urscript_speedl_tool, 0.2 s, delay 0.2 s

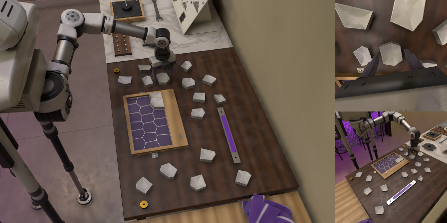R -20 1124 1104, 0 100 0, 91 0 40, 70. Base. Camera 1154, 0 78 62, 100 0 0

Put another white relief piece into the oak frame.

speedl(in_tool([-0.001, 0.000, 0.002, 0.00, 0.00, 0.00]), a=5)
rq_move(186)
set_base([0.000, 0.000, 0.00])
